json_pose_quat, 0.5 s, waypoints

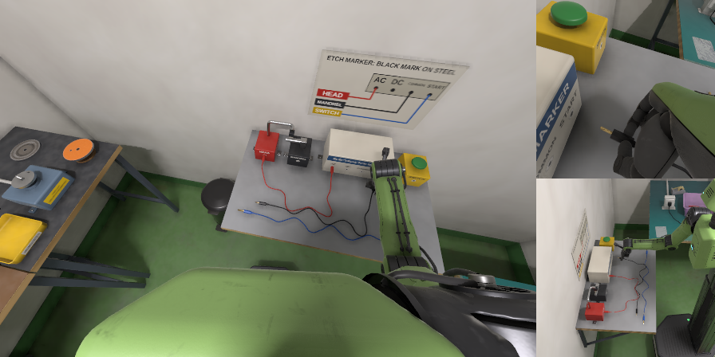R 480 -390 46, 33 19 -93, -33 -90 -30, 1, tips 18 34 106, 18 56 108, 6 45 63, -10 43 56. Base. Camera 115 2 763, 48 2 -87, 4 -100 0
{"arm": {"position": [0.480, -0.390, 0.046], "rotation": [0.127, -0.963, 0.189, -0.144], "gripper": 0.001, "thumb": [0.018, 0.034, 0.106], "index": [0.018, 0.056, 0.108], "middle": [0.006, 0.045, 0.063], "ring": [-0.010, 0.043, 0.056]}, "base": [0.000, 0.000, 0.000]}

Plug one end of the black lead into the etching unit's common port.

{"arm": {"position": [0.507, -0.355, 0.033], "rotation": [0.161, -0.971, 0.093, -0.149], "gripper": 0.000, "thumb": [0.019, 0.042, 0.103], "index": [0.020, 0.046, 0.102], "middle": [0.007, 0.045, 0.063]}}
